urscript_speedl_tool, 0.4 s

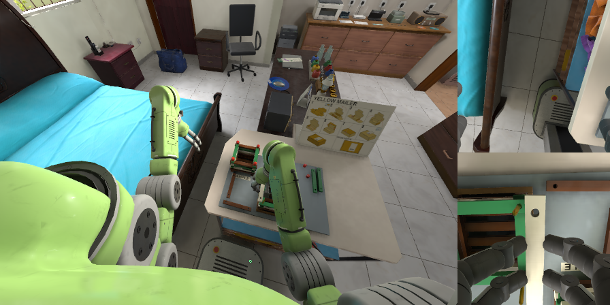R 148 628 261, -1 100 1, -97 -1 25, 12, tips 18 -12 146, 18 16 146, -18 15 146, -18 -13 146. L -213 561 444, 0 100 0, 100 0 -9, 126, tips 18 74 147, 18 -74 147, -18 -74 147, -18 74 147. Base. Camera 776, 0 81 58, 100 0 0

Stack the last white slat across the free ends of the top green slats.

speedl(in_tool([-0.003, -0.015, 0.003, 0.00, 0.02, -0.04]), a=5) # right
rq_move(255) # right
set_thumb([0.000, 0.000, 0.000]) # right
set_index([0.000, 0.000, 0.000]) # right
set_middle([0.000, 0.000, 0.000]) # right
set_ring([0.000, 0.000, 0.000]) # right
speedl(in_tool([0.001, 0.000, 0.001, 0.00, 0.00, 0.00]), a=5) # left
rq_move(0) # left
set_thumb([0.000, 0.000, 0.000]) # left
set_index([0.000, 0.000, 0.000]) # left
set_middle([0.000, 0.000, 0.000]) # left
set_ring([0.000, 0.000, 0.000]) # left
set_base([0.000, 0.000, 0.000])
